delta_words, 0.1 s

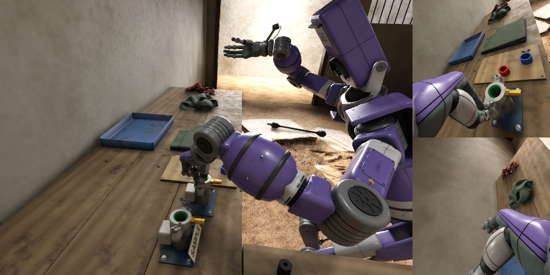R 107 67 1109, -98 -15 -12, -17 39 91, 96, tips 15 -12 123, 21 106 124, 4 106 125, -13 107 122. L -15 406 551, 0 100 0, 49 0 -87, 0, tips 18 -37 124, 17 -50 125, 7 -44 67, -10 -40 59. Base. Camera 520, 1 43 90, 100 -3 0

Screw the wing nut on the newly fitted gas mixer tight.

R left 1 L left 2 away 5 cw 22 open 1t500474488i505525487m500500497r500499498 B500500500
